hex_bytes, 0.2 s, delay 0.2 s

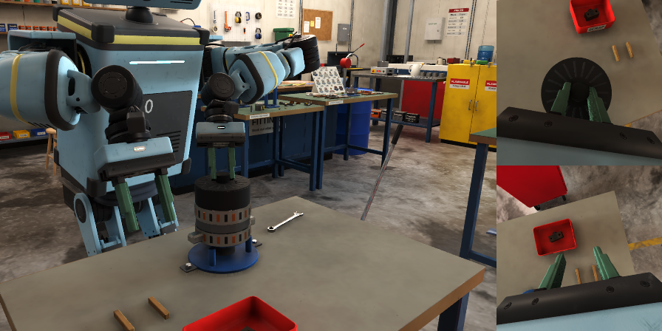R -148 255 602, 28 89 -35, -78 0 -62, 51. L -57 280 921, 8 86 -50, -98 -2 -19, 31. Base. Camera 485, 0 27 96, 100 -1 0

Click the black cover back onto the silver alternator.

80080080080080080089D82C8027B4800800800FF5800800800
